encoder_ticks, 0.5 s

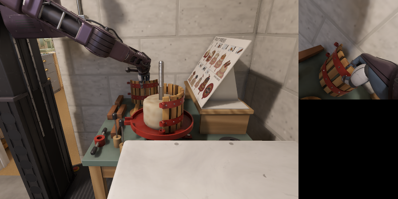R joints 58 0 -95 60 99 -34 -51, 435 192 130, -1 13 -99, -6 99 13, 9, tips 14 29 104, 17 51 106, 3 50 105, -10 53 102, -23 62 92. Torso joints 790. Base. Camera 523 -737 423, -5 92 -38, 100 4 -3
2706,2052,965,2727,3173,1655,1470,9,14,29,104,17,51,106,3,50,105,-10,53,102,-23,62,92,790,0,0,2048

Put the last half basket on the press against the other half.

2719,2060,963,2753,3165,1655,1497,0,13,48,97,17,35,99,4,43,102,-10,50,101,-23,62,92,790,0,0,2048
